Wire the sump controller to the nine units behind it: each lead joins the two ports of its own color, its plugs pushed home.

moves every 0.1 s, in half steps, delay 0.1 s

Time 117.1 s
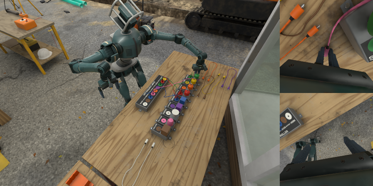C548 R444692427501600500424501435110e384662465 L627748521500600500400500491014e591684588

hold
hold
L500486500500502498500
L502464498498504496500
L505432490495506493500e503464514
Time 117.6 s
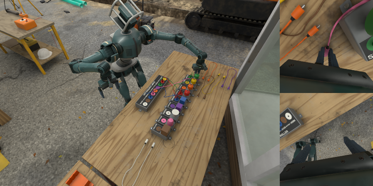C548 R444692427501600500424501435110e384662465 L627747521501600500400501492014e591684588

L510406483491510489500
L515388471488512485500
L518380462484510482500
L517384451484508482500
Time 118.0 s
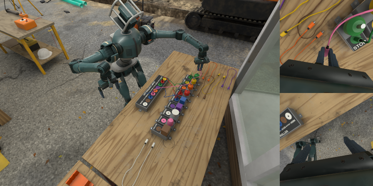C548 R444692427501600500424501435110e385662465 L629728518509599493400509498014e592675590

L510398441486508484500e489454469
L496424421487506493500
L479446407486506497500
L457456409488514497500
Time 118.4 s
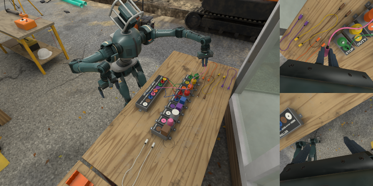C548 R444692427501600500424501435110e385662465 L630705502518596480402518502014e589666583

L440454423488524495500
L425446448491534489500
L420444474491540485500
L429470509495540485500e515490548
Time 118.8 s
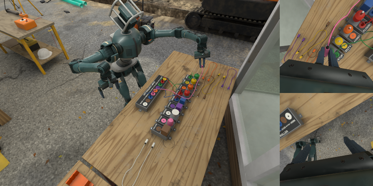C548 R444692427501600500424501435110e384662465 L616694488519593470406526521014e586663575

L446504539501534490500e520502562
L465542571509528495500e522518579
L478568596515522495500
L484576613516518498500
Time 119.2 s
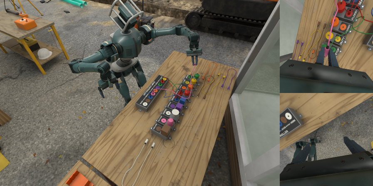C548 R444692427501600500424501435110e384662465 L605697498518593467416532543014e590663588

L486574619518516498500
L487572623520512498500
L487572625520510500500
L486574621520506504500
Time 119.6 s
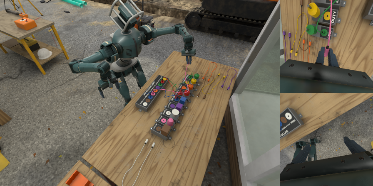C548 R444692427501600500424501435110e384662465 L602712523518596477422528556014e592670609

L486580613521502506500
L488590601523498512500
L492604600526494519500e487518545
L498608596528492521500e491516529
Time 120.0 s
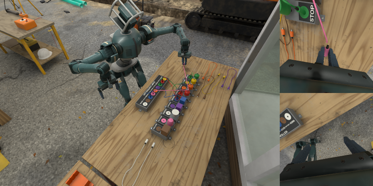C548 R444693425501600501424501435110e384662465 L599729541512598487422517560015e589676625

L500592560516494518500e497512512
L498558522509496511500e500510498
hold
hold
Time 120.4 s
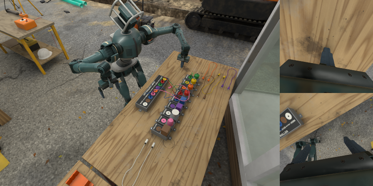C548 R444692426501600500424501435110e385662465 L599746554501600499418501557000e587679630

L500500500
hold
L500500500500500500525
L500488500500498500500
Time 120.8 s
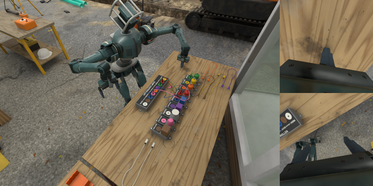C548 R444692427501600500424501435110e385662465 L599746554501600499418501557000e588679629

L498474498500494500500
L493454489502484500500
L488434479504472498500
L485420468504460498500
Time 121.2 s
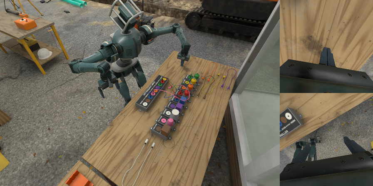C548 R444692427501600500424501435110e385662465 L598738552501600500413501550005e588678629

L480414462506450499500
L476414457508444499500
L477414453508442499500e511462435
L475420449508442501500
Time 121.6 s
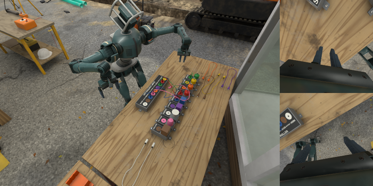C548 R444692427501600500424501435110e385662465 L594722545502600504402501519025e591673619

L471430447508444501500
L466454438508444501500
L463478428506442501500
L460496417506442503500
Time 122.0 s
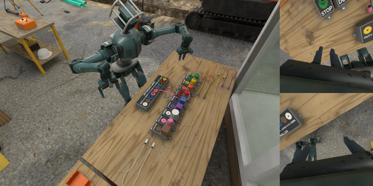C548 R444692427501600500424501435110e385663465 L587707532497599510404500471025e592666603

L457508413506442503500
L455514411506442503500
L455516411506442505500
L455520411506442505500e476500421
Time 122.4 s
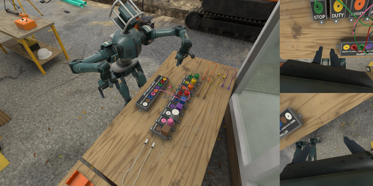C548 R444692427501600500424501435110e385663465 L578708515491599512422500438025e589664584

L457524413504444504500e473502427
L460536419502444504500e475510435
L465550426502442504500
L470554437502448504500
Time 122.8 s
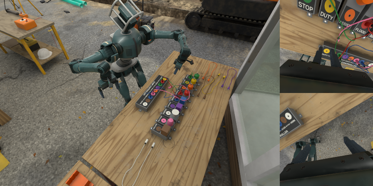C548 R444692427501600500424501435110e384662465 L567715495481598508460500408025e584665568

L473556447502458504500
L482544460500472504500
L489528475500484502500
L495512487
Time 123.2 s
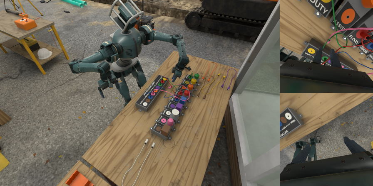C548 R444692427501600500424501435110e384662465 L562726484476597504486500401025e579672559

hold
hold
hold
hold
L496512500
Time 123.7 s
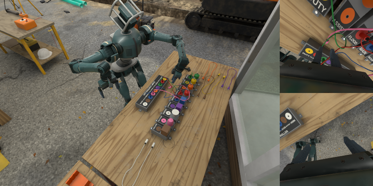C548 R444692427501600500424501435110e384662465 L561727483476597503488500401025e579672558

L492528501500498500500
L488550501500498498500
L486562501498498498500
L486564501
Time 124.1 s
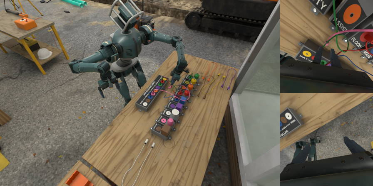C548 R444692427501600500424501435110e384662465 L559734483477597503489500401025e579675558

L492554501500498500500e498520498
L498538500
L500522500
L502510498
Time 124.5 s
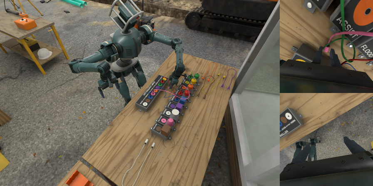C548 R444692427501600500424501435110e384662465 L558744483476597502490500401025e579680557

hold
L500500500
hold
hold
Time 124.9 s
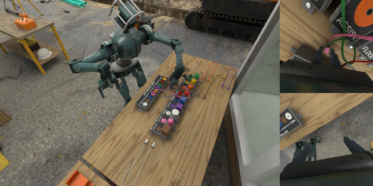C548 R444692427501600500424501435110e384662465 L558745483476597502489500401025e578681557

L500504498500500498475
L498506496
L498504498500500500500
L500502500
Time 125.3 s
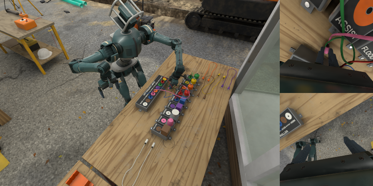C548 R444692427501600500424501435110e384662465 L558745482477597502490500401012e578681557

hold
hold
hold
L500500500
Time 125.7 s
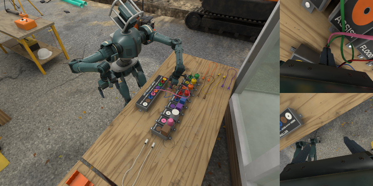C548 R444692427501600500424501435110e384662465 L558745483477597502489500401002e578681557

hold
L500502498
hold
hold
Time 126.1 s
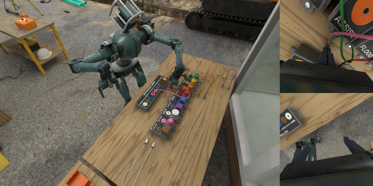C548 R444692427501600500424501435110e384662465 L558744483477597502489500401002e578681557

L500500500
hold
hold
hold
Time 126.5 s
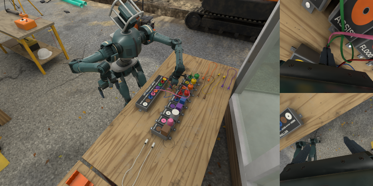C548 R444692427501600500424501435110e384662465 L558744483477597502489500401002e578681557

L500502500500500500529
hold
hold
hold
hold
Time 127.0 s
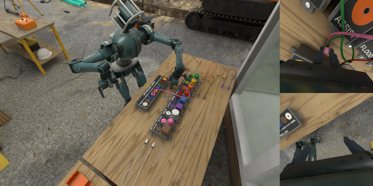C548 R444692427501600500424501435110e384662465 L558744483477597502489500401025e578681557

hold
hold
hold
hold
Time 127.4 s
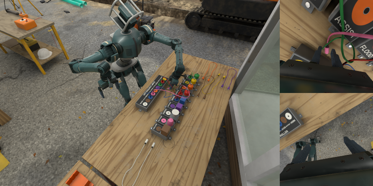C548 R444692427501600500424501435110e384662465 L558744483477597502489500401031e578681557

L496498502
L492494503
L494476501
L502456500
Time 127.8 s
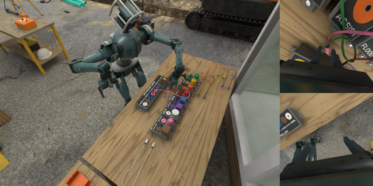C548 R444692427501600500424501435110e384662465 L557744483477597502489500401031e578680557

L514440499500502500500
L526438501
L526450501
L518468500
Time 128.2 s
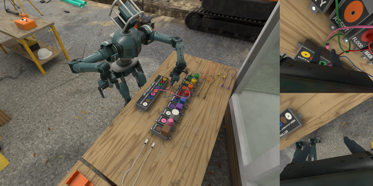C548 R444692427501600500424501435110e384662465 L560732483477597502489500401031e579675558

L508486499
L502496500
hold
hold
L494512497501500508500
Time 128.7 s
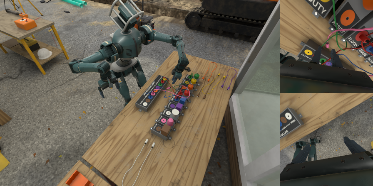C548 R444692427501600500424501435110e384662465 L562728483477597503489500401031e579673558

L486526497501500514500
L474544495502500522500
L468554495503500528500e489542487
L470560497503500526500e487546487
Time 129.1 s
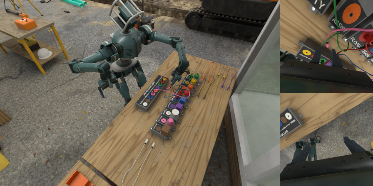C548 R444692427501600500424501435110e384662465 L559733482468595504489500401031e578678557

L476554498502500520500e489540493
L484542498501500512500
L494526499
L498514500
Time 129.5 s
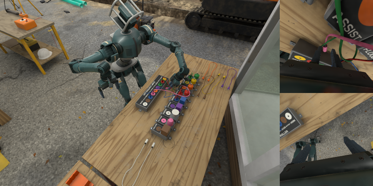C548 R444692427501600500424501435110e384662465 L554745482453588506489500401031e576687554

hold
hold
hold
hold
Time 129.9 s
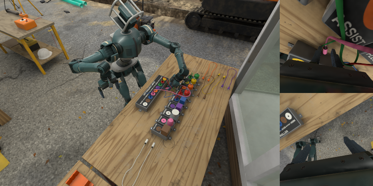C548 R444692427501600500424501435110e384662465 L553746482453588506489500401031e575688554

L496502504500500500469
L491504507
L493504507
hold
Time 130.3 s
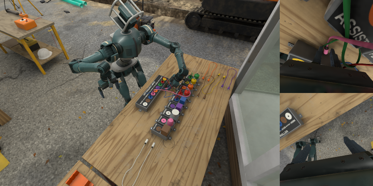C548 R444692427501600500424501435110e384662465 L552746483453588506489500401021e576688555

hold
hold
hold
L500490500500500498500
L498472500498502496500
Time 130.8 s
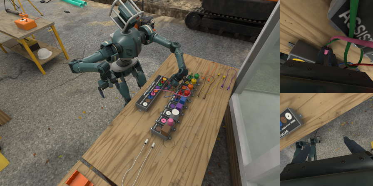C548 R444692427501600500424501435110e384662465 L552746483453588506489500401014e576688555

L494446495497504490500
L491426493498506484500
Re500500500 L483406490498510478500e493432487
L477394486497512474500e484422478
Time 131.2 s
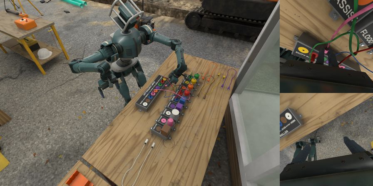C548 R444692427501600500424501435110e384662465 L551734482462592505486500401013e577681556

L482392476495514469500e472418477
L493396467493514467500
L510400457492514465500
L523404450490514465500
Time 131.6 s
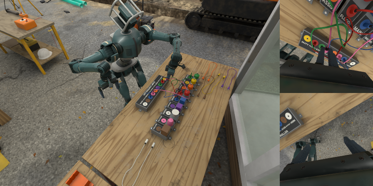C548 R444692427501600500424501435110e384662465 L549711476486599504475500403013e571664550

L531416449489512469500
L535430455491510475500
L528452467494508481500
L518470478495506487500
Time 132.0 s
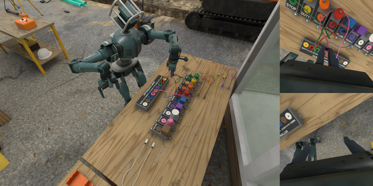C548 R444692427501600500424501435110e384662465 L555694466507600498467500406013e560654543

L509486489
hold
L502500500
hold
hold
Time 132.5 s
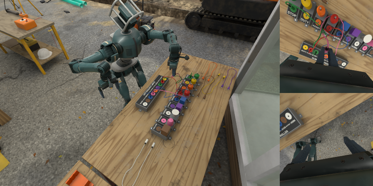C548 R444692427501600500424501435110e384662465 L557692464511599496465500406013e556652541

B503496494
B507489484
B512481473
B515474465
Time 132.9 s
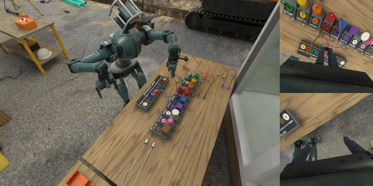C548 R439692424501600500422500437110e382662464 L553691458510599495463500407013e555652537

L498500498500500498500 B518469459
B519467455
B519468455
B518470458
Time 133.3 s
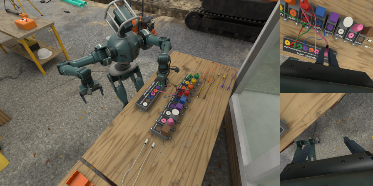C548 R415692414501600500415501448110e364662461 L533692433511599495452501412004e544652512

B515475465
B494509512
hold
hold
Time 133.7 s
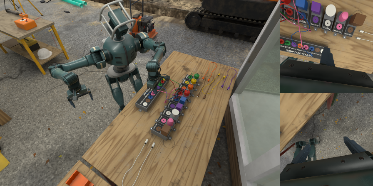C548 R405695408502600501413503451110e352662459 L523692424512599495448502414000e536652497

hold
hold
hold
hold
